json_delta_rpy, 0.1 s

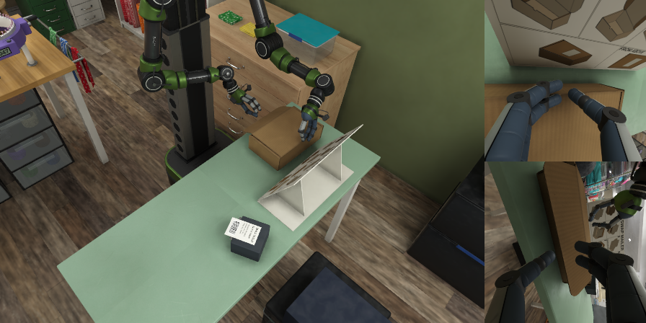R 358 36 72, 95 9 -30, 31 -10 95, 28, tips 0 -23 145, 12 22 147, -12 22 147. L 646 48 108, 23 -35 -91, -4 -94 35, 8, tips 0 13 145, 12 -12 147, -12 -12 146. Base. Camera 1198 -904 1204, -45 46 -77, 69 72 2

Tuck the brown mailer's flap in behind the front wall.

{"right": {"position": {"x": 5.5, "y": 0.1, "z": -4.7}, "rotation": {"roll": -1.8, "pitch": -0.4, "yaw": 0.0}, "grip": 0.23}, "left": {"position": {"x": -0.2, "y": -0.6, "z": -0.3}, "grip": 0.15}}
